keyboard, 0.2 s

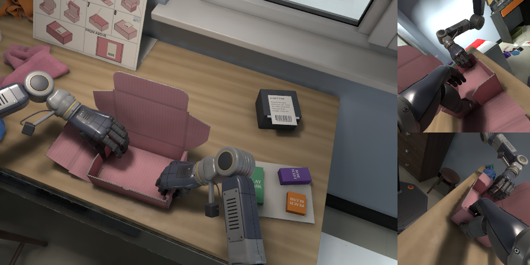R -7 780 333, -9 100 0, -98 -9 18, 3, tips 14 43 122, 16 61 124, 4 60 124, -12 59 120, -27 60 109. L -183 744 441, 35 93 -15, -85 38 36, 52, tips 15 -13 125, 21 -80 126, 4 -81 125, -12 -81 122, -27 -83 109. Base. Camera 807, 7 82 57, 100 -8 0

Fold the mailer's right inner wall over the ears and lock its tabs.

R> a1 r1 x3 thumb 0 -8 6 index 0 3 3 middle -1 3 2 ring -1 2 1 little 0 -1 0
